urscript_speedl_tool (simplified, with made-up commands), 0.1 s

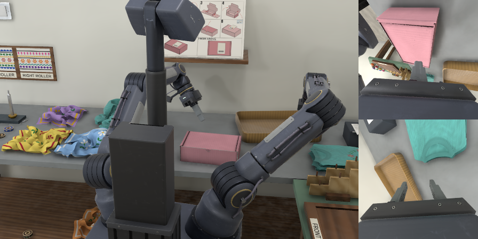R 502 633 1460, 10 88 46, -29 47 -83, 58. L 91 655 1556, 49 77 -40, 38 22 90, 0. Base. Camera 801, 0 39 92, 100 1 0

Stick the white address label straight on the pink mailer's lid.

right: speedl(in_tool([0.245, -0.113, 0.058, 0.56, 0.50, -0.02]), a=5)
right: rq_move(122)
left: speedl(in_tool([0.000, 0.000, 0.000, 0.00, 0.00, 0.00]), a=5)
left: rq_move(255)
set_base([0.000, 0.000, 0.00])
